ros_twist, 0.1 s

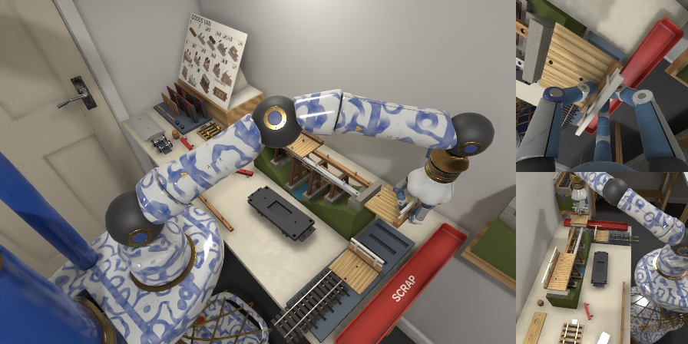R 499 -409 177, 2 12 -99, -18 -98 -12, 10, tips 0 -18 146, 7 8 143, -8 8 143. Base. Camera -23 -452 778, 49 51 -71, 64 -76 -10

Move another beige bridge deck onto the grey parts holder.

twist: {linear: {x: 0.005, y: -0.001, z: -0.227}, angular: {x: 0.00, y: 0.00, z: 0.00}}
gripper: {position: 0.000}
thumb: {thumb_x: 0.000, thumb_y: 0.000, thumb_z: 0.000}
index: {index_x: 0.000, index_y: 0.000, index_z: 0.000}
middle: {middle_x: 0.000, middle_y: 0.000, middle_z: 0.000}
cmd_vel: {linear: {x: 0.000, y: 0.000}, angular: {z: 0.00}}
